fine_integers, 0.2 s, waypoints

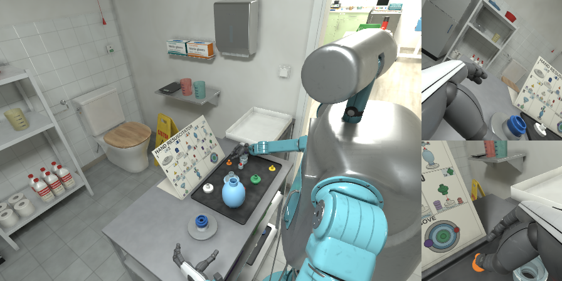R 480 -480 63, 68 30 -67, 41 -91 0, 15, tips 15 26 124, 15 68 126, 6 44 74. L 421 152 122, 19 -97 -17, -98 -19 0, 96, tips 15 25 115, 21 -119 116, 4 -120 117. Base. Camera 147 556 936, 34 -75 -57, -93 -37 -7
47999,-47969,6269,-26674,-5677,-11862,1523,1498,2554,12439,1508,6804,12583,628,4351,7408,42107,15178,12234,14850,-12239,12519,9600,1541,2533,11528,2116,-11876,11624,400,-11952,11730,0,0,0

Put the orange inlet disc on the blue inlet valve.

48803,-47547,4822,-26677,-5674,-11858,1026,1498,2904,12389,1508,6354,12533,610,4357,7453,42120,15172,12228,14849,-12237,12519,9600,1558,2525,11492,2111,-11853,11611,400,-11890,11708,-7,-5,1
